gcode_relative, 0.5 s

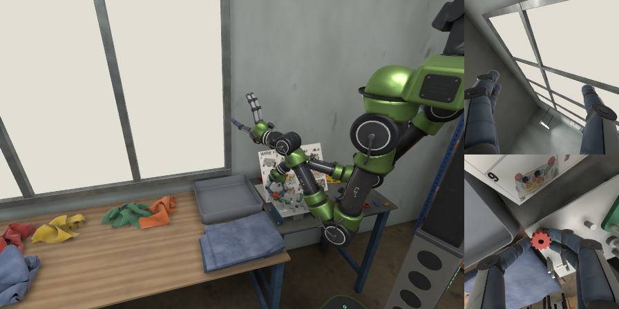R 570 74 107, 0 0 -100, -72 -70 0, 26, tips 0 -24 145, 12 19 146, -12 19 146. L 560 326 630, 77 16 62, 60 13 -79, 126, tips 0 75 145, 12 -74 147, -12 -74 147. Base. Camera -205 917 924, 73 -52 -45, -58 -81 -1

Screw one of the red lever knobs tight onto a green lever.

T1 G91 G1 X0.1 Y-0.4 Z-0.5 A-0.3 B-0.2 C57.7 S28.4
T1 M100 (thumb) 0.0 -2.0 0.6
T1 M100 (index) 0.0 -0.4 0.6
T1 M100 (middle) 0.0 -0.4 0.1
T2 G91 G1 X0.0 Y-0.2 Z0.0
